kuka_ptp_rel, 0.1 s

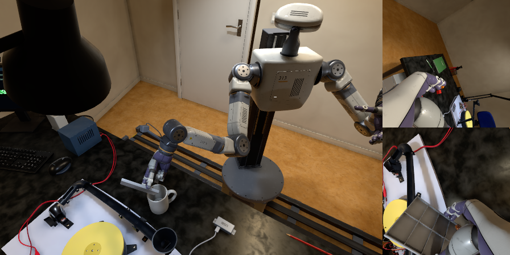R joints 51 9 55 95 149 92 -66, 522 -666 171, 85 -36 -40, -50 -29 -82, 85, tips 15 -7 125, 24 94 126, 6 94 126, -10 43 56, -22 42 51. L joints 32 36 -8 134 -115 64 -67, 488 92 368, 12 -99 4, -93 -10 36, 96, tips 15 12 123, 21 -106 124, 4 -106 125, -13 -107 122, -28 -104 102. Torso joints 595. Camera 997 -547 810, -78 7 -63, 10 100 -1

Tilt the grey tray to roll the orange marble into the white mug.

R: PTP_REL {A1 -0.23, A2 -0.13, A3 0.56, A4 0.50, A5 1.09, A6 -0.34, A7 -0.57}
R: GRIP(70.6)
